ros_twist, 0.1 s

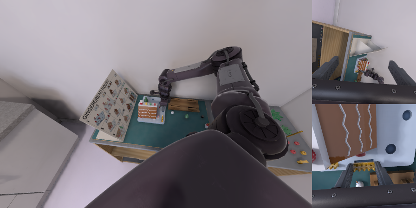R 456 -388 57, 0 0 -100, 72 -70 0, 47. L 262 439 365, 66 -56 -50, 45 -23 86, 110. Base. Head -38 52. Camera 112 -46 712, 48 -38 -79, -61 -79 0

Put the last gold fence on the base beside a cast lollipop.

right_twist: {linear: {x: -0.001, y: 0.001, z: -0.024}, angular: {x: 0.00, y: 0.01, z: -0.04}}
right_gripper: {position: 0.037}
left_twist: {linear: {x: 0.000, y: 0.000, z: 0.000}, angular: {x: 0.00, y: 0.00, z: 0.00}}
left_gripper: {position: 0.110}
cmd_vel: {linear: {x: 0.000, y: 0.000}, angular: {z: 0.00}}
head: {pan: 0.00, tilt: 0.00}
